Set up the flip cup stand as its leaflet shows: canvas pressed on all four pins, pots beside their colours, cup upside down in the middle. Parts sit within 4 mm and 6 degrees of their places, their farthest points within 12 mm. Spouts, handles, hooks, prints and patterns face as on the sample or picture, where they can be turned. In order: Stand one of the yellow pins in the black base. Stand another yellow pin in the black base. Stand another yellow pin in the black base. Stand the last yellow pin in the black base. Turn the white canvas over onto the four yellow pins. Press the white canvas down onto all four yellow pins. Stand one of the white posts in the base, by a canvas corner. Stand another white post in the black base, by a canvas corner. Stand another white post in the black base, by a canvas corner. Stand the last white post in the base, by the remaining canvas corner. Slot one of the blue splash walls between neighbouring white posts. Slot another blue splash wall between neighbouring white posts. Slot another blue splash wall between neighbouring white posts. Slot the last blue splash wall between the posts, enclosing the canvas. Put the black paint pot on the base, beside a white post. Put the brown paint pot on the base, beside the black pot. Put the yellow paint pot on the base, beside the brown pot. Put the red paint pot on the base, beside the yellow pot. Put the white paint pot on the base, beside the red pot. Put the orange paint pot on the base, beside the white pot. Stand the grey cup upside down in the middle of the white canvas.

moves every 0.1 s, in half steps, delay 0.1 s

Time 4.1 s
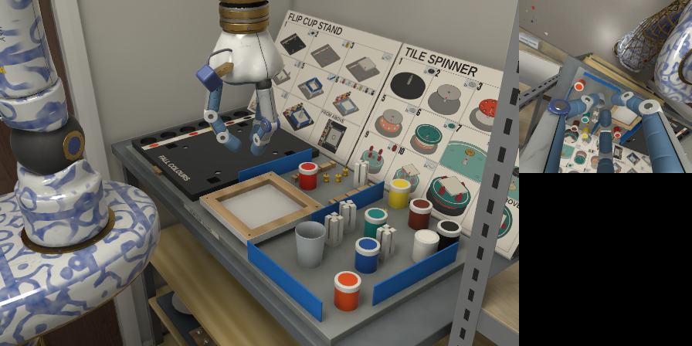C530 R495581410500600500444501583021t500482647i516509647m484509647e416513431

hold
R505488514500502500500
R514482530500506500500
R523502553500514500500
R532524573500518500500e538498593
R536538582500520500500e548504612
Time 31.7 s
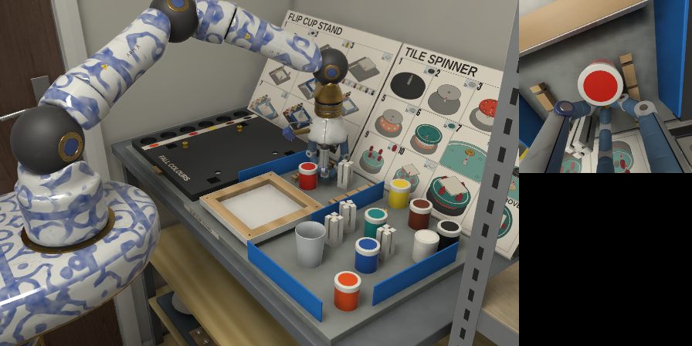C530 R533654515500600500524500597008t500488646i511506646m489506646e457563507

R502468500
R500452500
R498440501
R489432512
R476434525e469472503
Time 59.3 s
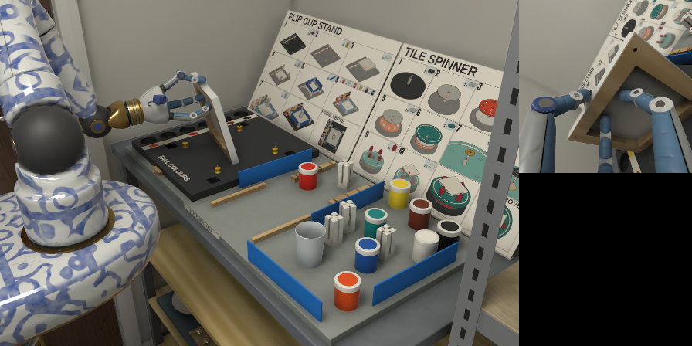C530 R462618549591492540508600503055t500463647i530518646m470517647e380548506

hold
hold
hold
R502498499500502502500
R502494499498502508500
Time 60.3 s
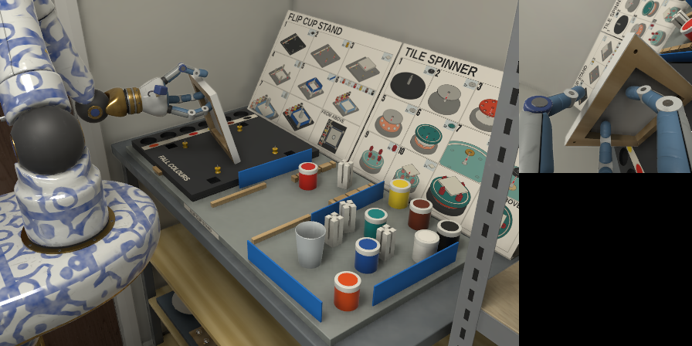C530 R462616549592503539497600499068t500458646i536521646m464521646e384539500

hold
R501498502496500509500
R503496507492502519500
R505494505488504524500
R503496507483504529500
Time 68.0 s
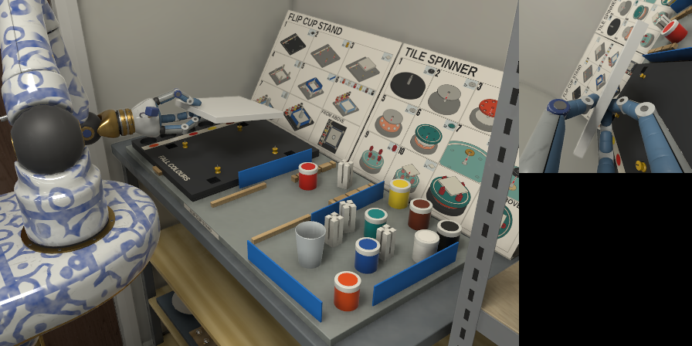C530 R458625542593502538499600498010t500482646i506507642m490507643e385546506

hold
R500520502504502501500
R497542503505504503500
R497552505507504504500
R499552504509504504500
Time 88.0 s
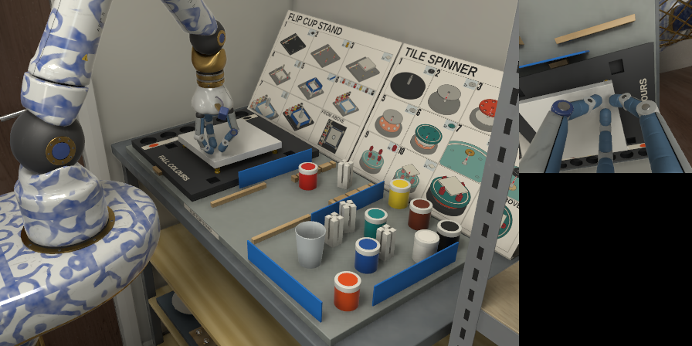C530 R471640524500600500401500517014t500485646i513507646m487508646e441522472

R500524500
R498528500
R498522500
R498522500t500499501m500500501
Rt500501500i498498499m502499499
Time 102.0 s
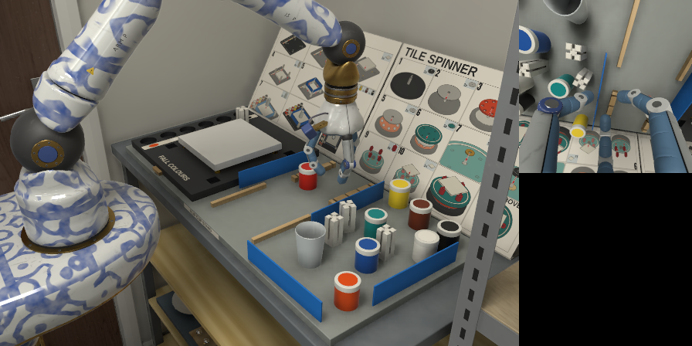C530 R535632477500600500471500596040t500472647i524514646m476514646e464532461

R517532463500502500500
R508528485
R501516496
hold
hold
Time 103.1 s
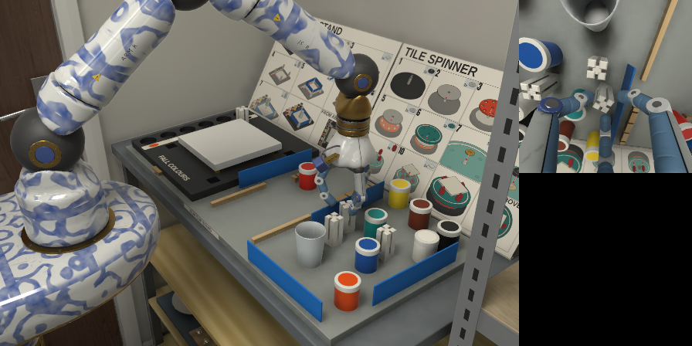C530 R539643468499600500473500596040t500472647i524514646m476514646e471537458

hold
hold
Rt500503500i498499500m502499500
Rt500505500i496498500m504498500
hold
Rt500505500i496498500m504498500
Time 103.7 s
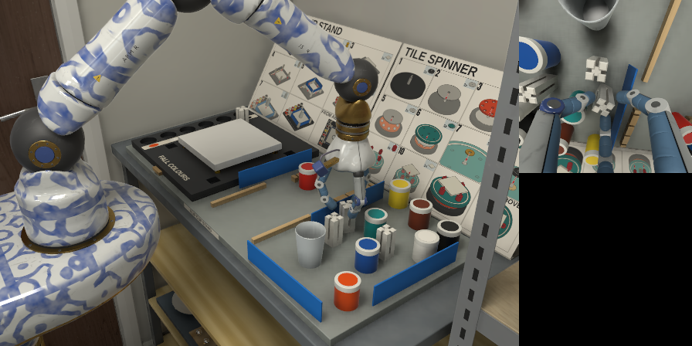C530 R539645468500600500473500596034t500475647i522513646m478513646e472538458

Rt500505500i496498500m504498500
Rt500505500i496498500m504498500
Rt500499500i496498500m500499500
Rt500501499i499499499m502499499
Rt500505498i495497497m507496497
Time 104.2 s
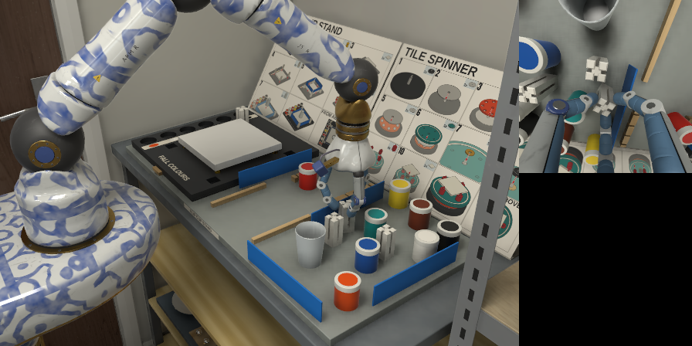C530 R539645468500600500473500596028t500479647i518511647m480511647e472538458

Rt500510496i491495495m512494495
Rt500508497i492496497m510494496
Ri492496497
hold
hold
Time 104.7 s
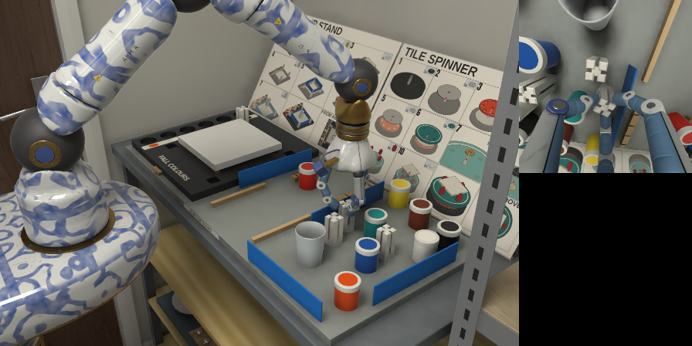C530 R539645468500600500473500596025t500481646i518510646m482511646e472538458

R500484498t500510496i487493494m513492493
R500464500t500514494i482490491m518489490
R500444500t500514493i482490490m519489489
R498432501
R487426511500498500500
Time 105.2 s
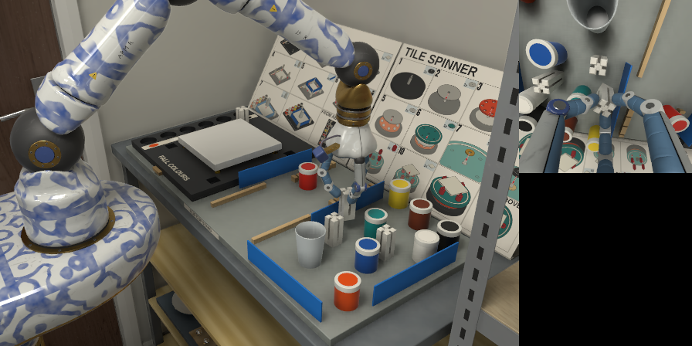C530 R539636468500600500473500596023t500482646i517510646m482510646e469535457

R471430526500496500500t500513494
R448452545500494500500t500515493i480489489m521488488
R431478560500494500500t500517491i478488486m524487485
R422492568500494502500t500519490i475486484m526486483
R422496570500492502500
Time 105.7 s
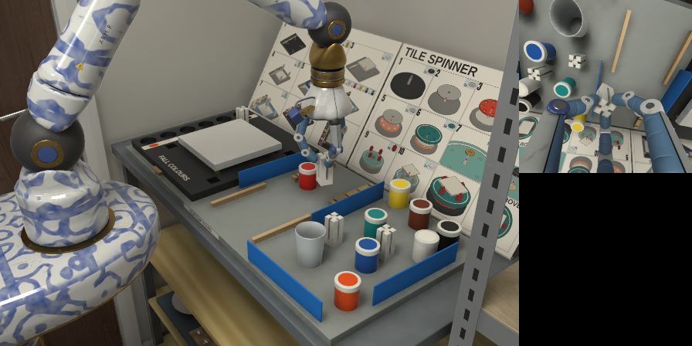C530 R526623479501600500469500595022t500482646i517509646m482510646e457526458

R422498568500492502500m526486484
R420498568500492502500i475487484
R422496568501492502500t500516492i478489487m523488487
R422496568502494500500t500518491i476488485m524487485
R422498568500494500500t500519490i475487484m526486484
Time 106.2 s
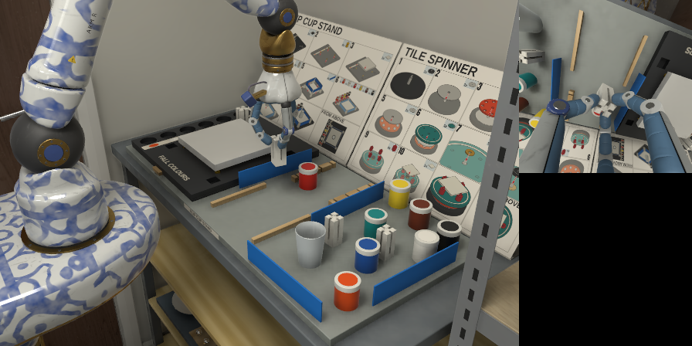C530 R504622498500600500462500593022t500482645i517509646m483510646e444520462

R422498568500492502500t500513494i482491490m519490490
R424500569501492502500i481491489m520490489
R422502568502492500500
R422500568500494500500i482491490m519491490
R422502568500494502500
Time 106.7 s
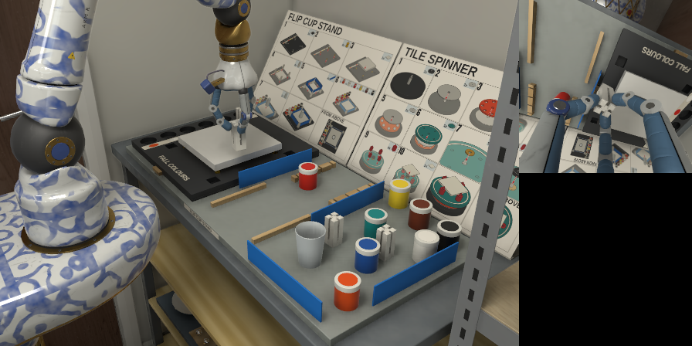C530 R483622517501600500456500590022t500482646i517510646m482510646e436518465

R423504566501492502500t500514493i481491489m520490489
R423504566502492500500t500513494i482491490m519490490
R422504568500492500500
R422504568500492500500e485508538
R424506569502492500500e483510537
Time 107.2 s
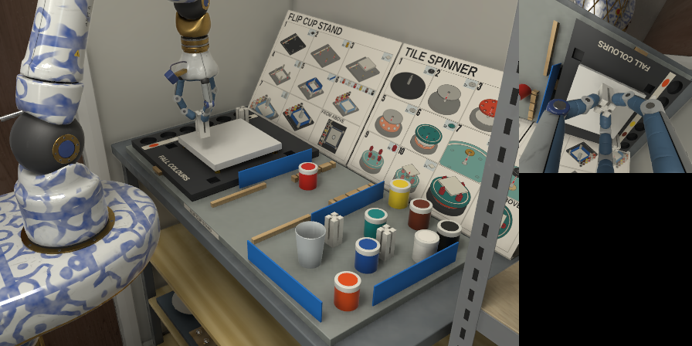C530 R461624536501600500450501586022t500482646i517510646m482510646e432519472

R422506568502494500500i482492490m519491490
R425508567501494502500t500514494i480491490m520490489
R428516563501492502500t500513494i482492490m519491490
R446540547t500515493i479490488m522489488
R466558529500498500500t500517492i477488486m524488486
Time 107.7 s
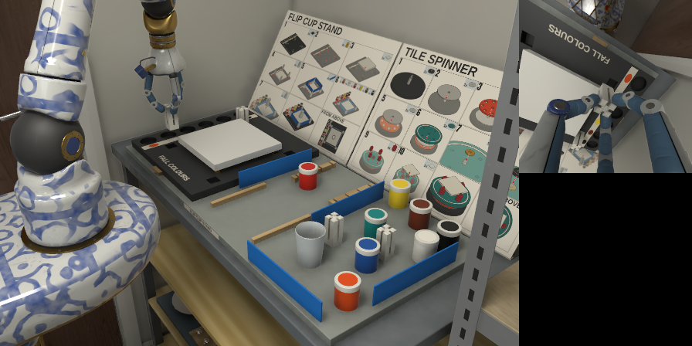C530 R440627554500600500444500583022t500482646i517510646m482510646e429523483

R487556513t500519490i474487484m526486483
R495542503502498500500t500518490
R500522498
Rt500515492i477489486m524488486
R502500500t500511495i481491490m519491490
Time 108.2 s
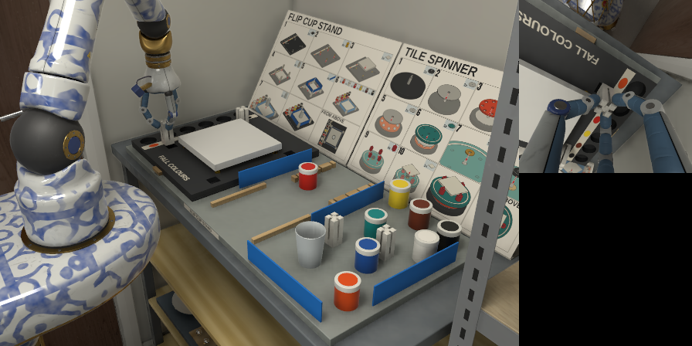C530 R437639557500600500443500582022t500483645i517510646m483510646e429528491

hold
hold
R502502499t500512494
R506504499502500500500
R508504500
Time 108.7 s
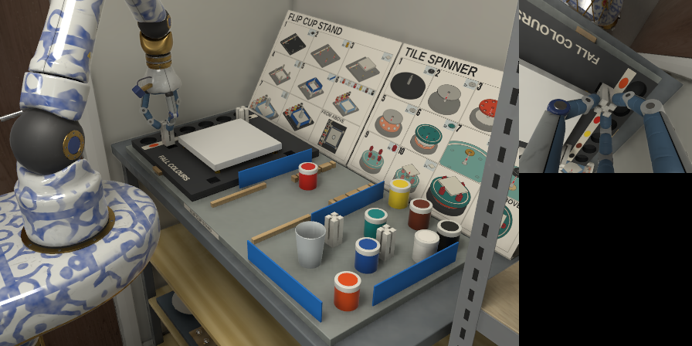C530 R438639557500600501443499582022t500483646i517510646m482511646e430528491

R507504497502500500500
R504508499
R502510500
R500510500
R498510500
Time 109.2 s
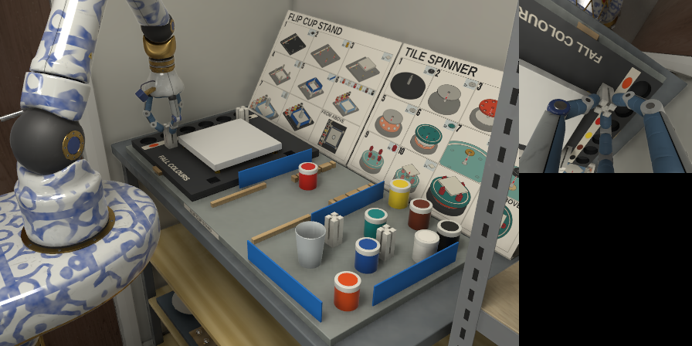C530 R439641557499600502443498582022t500483646i517510646m482511646e431529492

R500512500
R500512500
R500512500t500513494i480491489m521490489
R500512500t500512495i481492490m520491490
R500512500t500513494i479491489m521490489
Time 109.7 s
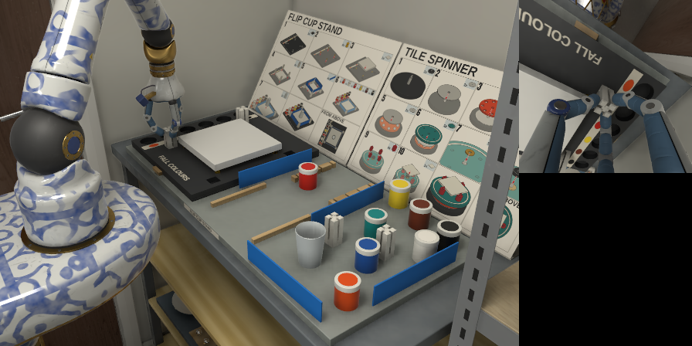C530 R439644557499600502443498582022t500483646i517510646m483511646e431530493

R500516500t500515493i477490487m523489487
R500520500t500517492i475488485m526488485
R500500502t500519490i476486485m525485484
Rt500518490
hold
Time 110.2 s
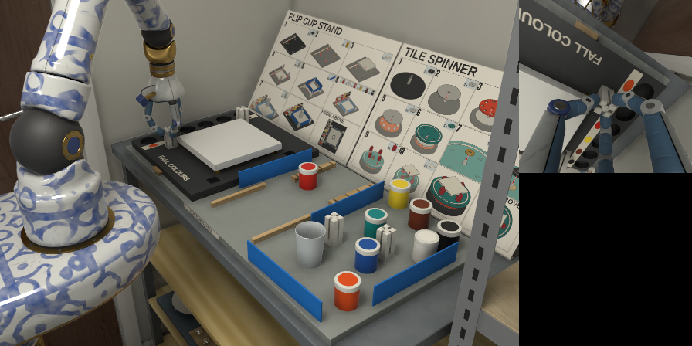C530 R439644557499600502443498582022t500483645i517509645m483510646e431530493

hold
hold
hold
R500500500
hold
hold
hold
R500500500
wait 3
Rt500513493i482490490m519490490
Rt500504499i494497498m506497498
Rt500499500i501500500m499500500
Rt500499500i501501500m499501500
Rt500499499i501501499m499501499
Rt500498500i501501500m499501500
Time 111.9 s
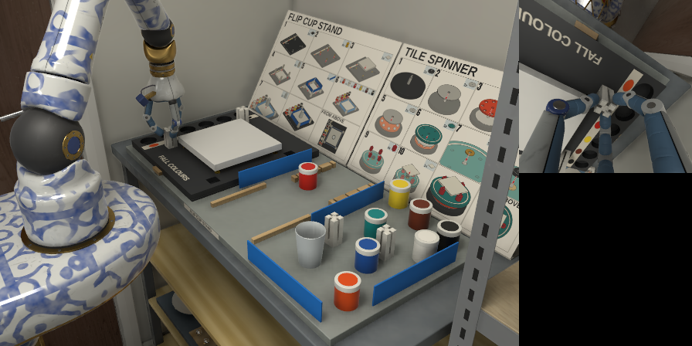C530 R439644557499600502443498582027t500480646i519511646m480511646e431530493

Rt500496500i503502500m497502500
Ri503502500
Ri502501500
Rt500498500i501501500
Rt500498500
Rt500497501i501501501
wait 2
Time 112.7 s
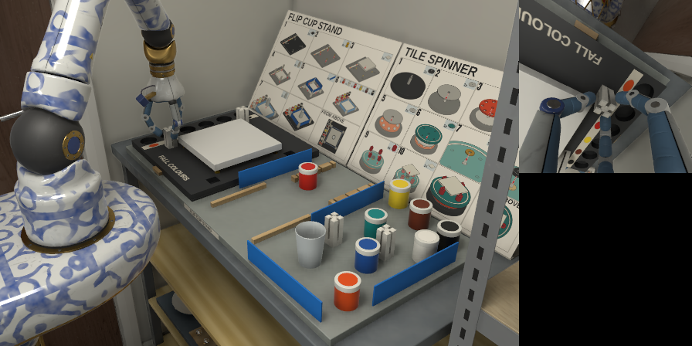C530 R439644557499600502443498582035t500474646i522513646m477513646e431530493

R500478500t500498500i502501500m498501500
R503454497
R516440483500502500500
R532440467500506502500
R550458446500508502500
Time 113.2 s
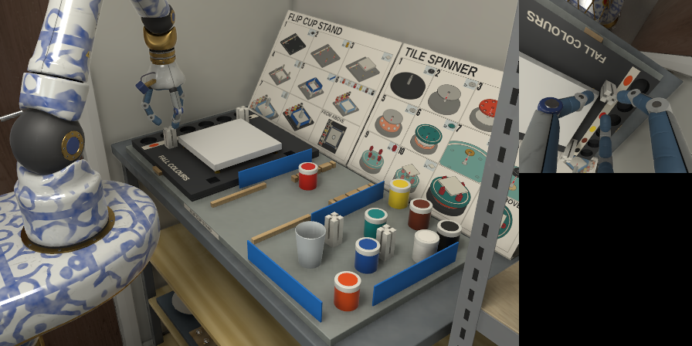C530 R442634554500600502444498583040t500472646i524514646m476514646e430526488

R564482429498510500500
R571494424498512500500
R572496422498512500500
R572496422498510500500
R572496422498510500500
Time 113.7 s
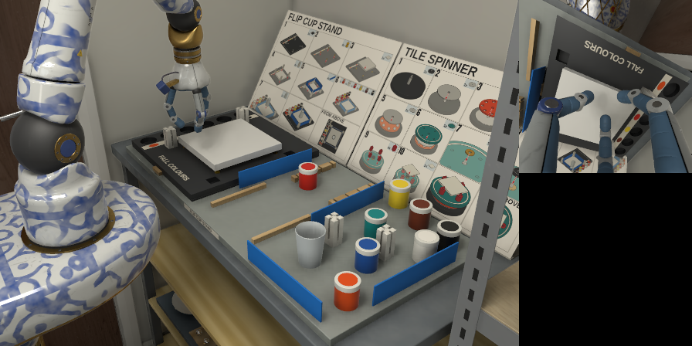C530 R460629535499600502453498588040t500472646i524514646m476514646e432520475

R572496422498512500500
R572498422498512500500
R571498424498512500500
R571498424498512500500
R572500422498510500500
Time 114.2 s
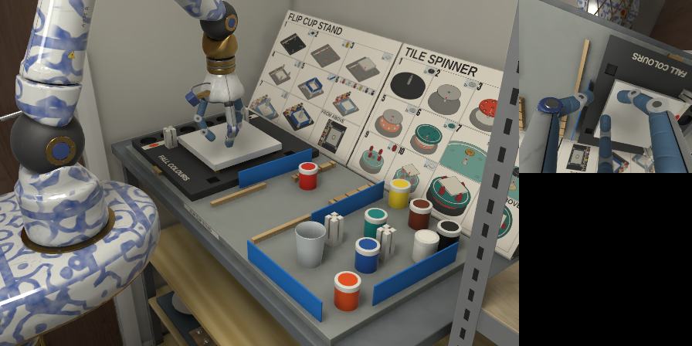C530 R480629513499600501462499593040t500472646i524514646m476514646e435518466

R572502422500510500500
R572502422500512498500
R571502424499512498500
R571502424498510500500
R574504423498510500500
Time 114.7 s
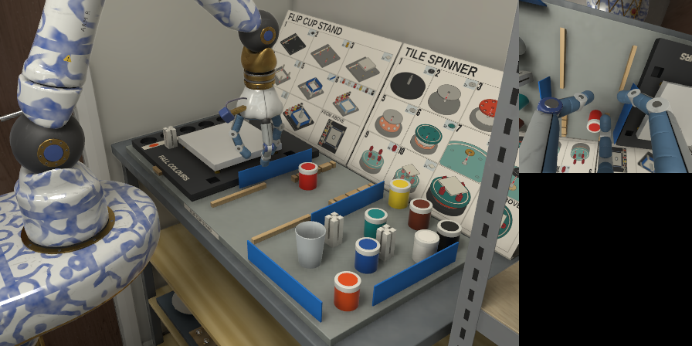C530 R499629492499600501472499596040t500472646i524514646m476514646e441519460

R572504422499512498500
R570506422499512498500
R571504424498512500500
R571506426498512500500
R565510431499510498500
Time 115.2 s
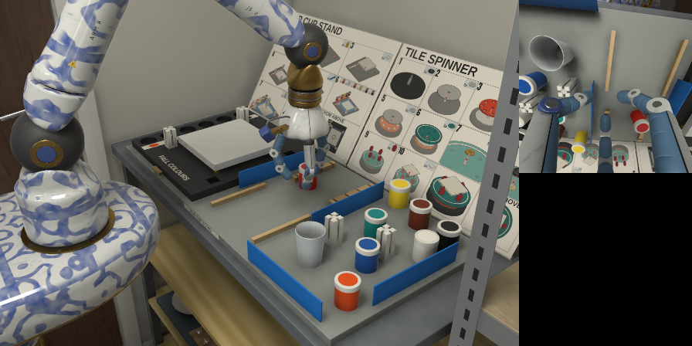C530 R519630470499600500483500599040t500472646i524514646m476514646e452523456

R555514439500508498500
R537522457e531522497
R520528478499504498500e521516505
R508520494
hold
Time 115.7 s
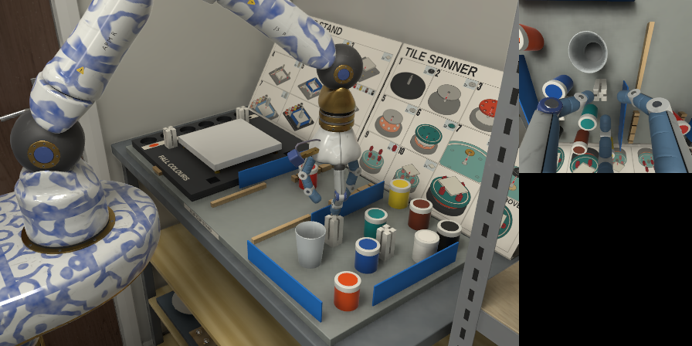C530 R530636459500600500489500599040t500472646i524514646m476514646e462529454

R498500500500500500500
hold
R500500500
R501510494500498500500
R500522490
R500530490
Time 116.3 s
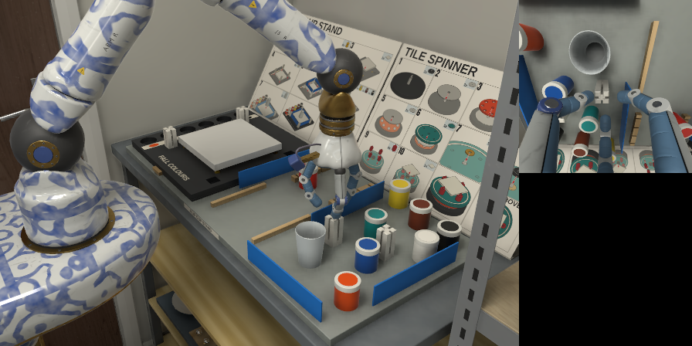C530 R531638458500600500488500599040t500472646i524514646m476514646e463530453

R502532492
R501526496
R500518498
hold
hold
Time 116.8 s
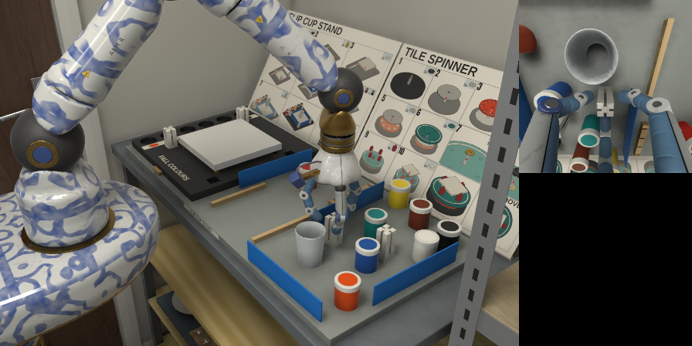C530 R531645456500600500488500599040t500472646i524514646m476514646e467532453

hold
Rt500505500i496498500m504498500
hold
Ri496498500
Rt500505500i496498500m504498500
Rt500505500i496498500m504498500
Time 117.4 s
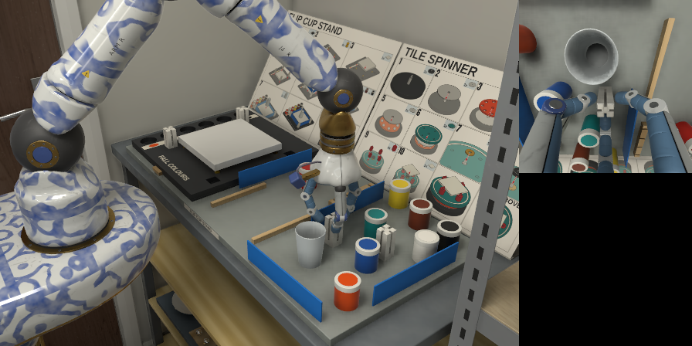C530 R531645456500600500488500599032t500477646i521512646m479512646e467532453

Ri496498500m504498500
Rt500501500i499499500m501499500
Rt500504498i495496497m505497497
Rt500508496i490494495m510494495
Rt500510496i488493494m512493494
Rt500509496
